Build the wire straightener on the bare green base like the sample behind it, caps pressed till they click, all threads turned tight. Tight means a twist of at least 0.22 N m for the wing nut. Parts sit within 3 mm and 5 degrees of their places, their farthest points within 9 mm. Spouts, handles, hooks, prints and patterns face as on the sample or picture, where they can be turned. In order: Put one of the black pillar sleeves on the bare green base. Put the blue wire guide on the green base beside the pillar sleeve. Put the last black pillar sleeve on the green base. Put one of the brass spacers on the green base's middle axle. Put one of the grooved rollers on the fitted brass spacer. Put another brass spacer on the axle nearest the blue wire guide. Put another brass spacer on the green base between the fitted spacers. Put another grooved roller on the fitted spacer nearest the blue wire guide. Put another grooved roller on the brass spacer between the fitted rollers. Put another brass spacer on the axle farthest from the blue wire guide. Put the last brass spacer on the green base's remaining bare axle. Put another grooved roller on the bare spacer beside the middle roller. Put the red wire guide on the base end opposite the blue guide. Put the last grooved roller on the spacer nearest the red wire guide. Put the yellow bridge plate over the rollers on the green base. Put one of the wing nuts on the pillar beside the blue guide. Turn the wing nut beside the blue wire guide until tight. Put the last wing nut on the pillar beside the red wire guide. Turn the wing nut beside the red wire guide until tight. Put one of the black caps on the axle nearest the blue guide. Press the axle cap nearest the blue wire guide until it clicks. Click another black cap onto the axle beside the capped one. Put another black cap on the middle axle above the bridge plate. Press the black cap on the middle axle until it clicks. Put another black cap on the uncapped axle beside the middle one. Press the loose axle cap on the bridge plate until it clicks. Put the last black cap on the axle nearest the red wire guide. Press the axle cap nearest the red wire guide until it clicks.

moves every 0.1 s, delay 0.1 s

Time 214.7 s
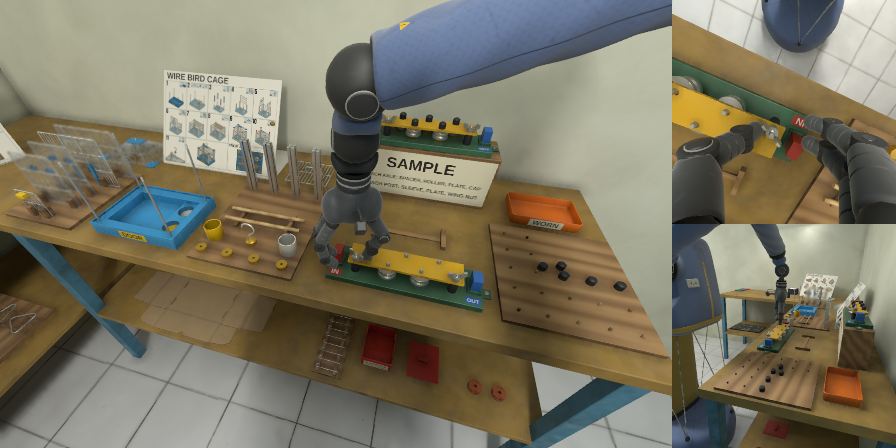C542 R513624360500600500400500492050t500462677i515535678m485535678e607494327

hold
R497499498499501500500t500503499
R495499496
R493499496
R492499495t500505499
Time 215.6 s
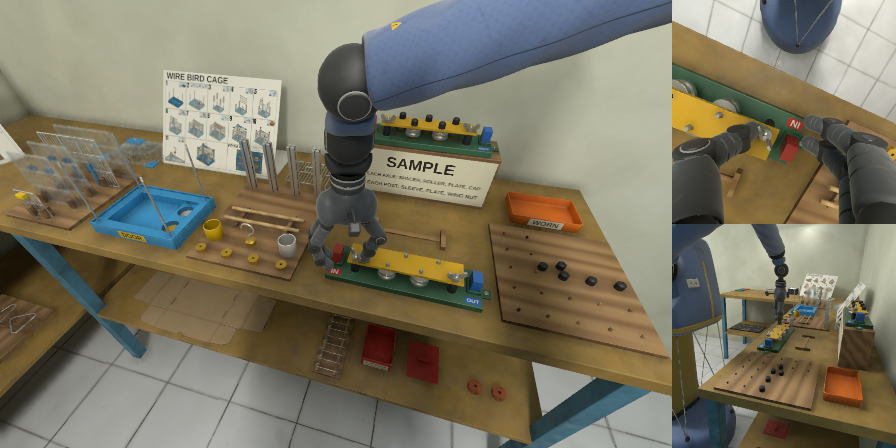C542 R509624358500600500400500493057t500456677i515535678m485535678e604494328

R492500494500501500500t500514498
Rt500516497
Rt500518497
Rt500520497
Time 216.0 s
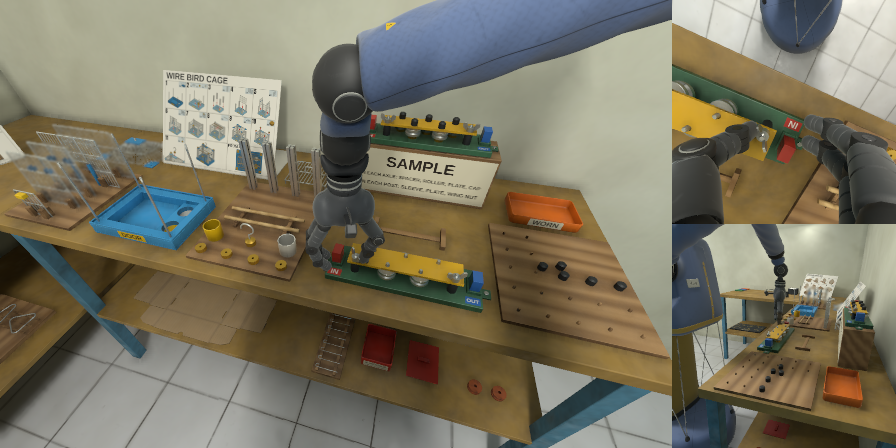C542 R509624358500600500400500493057t500455677i515535678m485535678e603493328

Rt500521496
R492500496t500522496
R489500497t500523495
Rt500524495
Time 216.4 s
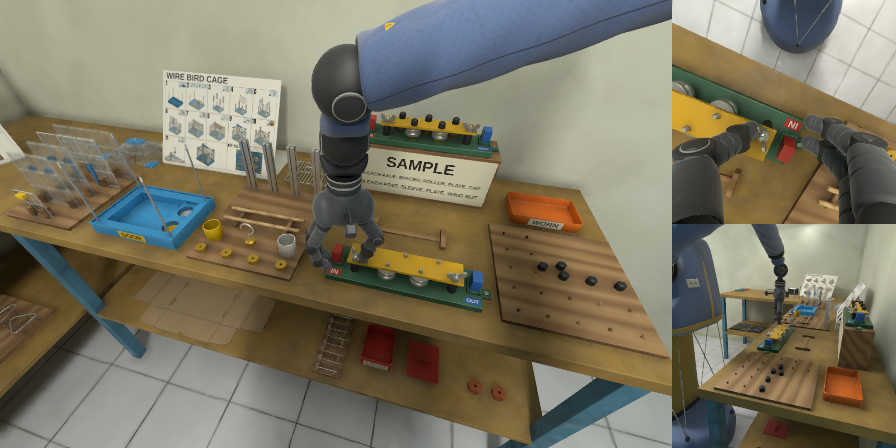C542 R508624358501600500400501493057t500456677i515535678m485535678e602494328

Rt500526495
R491499497t500527494
Rt500529494
Rt500530493
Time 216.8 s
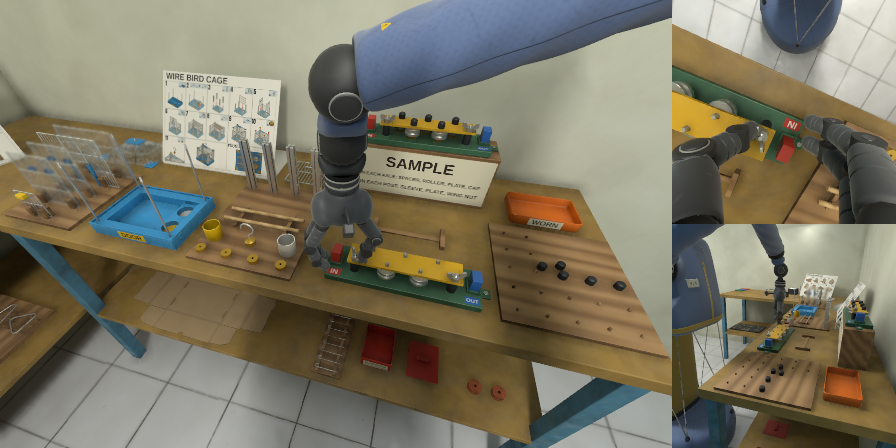C542 R508624358501600500400501493057t500456677i515535678m485535678e601494328

R494499497t500511498i500495500m500494500
R501499498t500504499i500488500m500488500
R508499498t500502499m500488500
R510499499t500503499i500501500m500501500
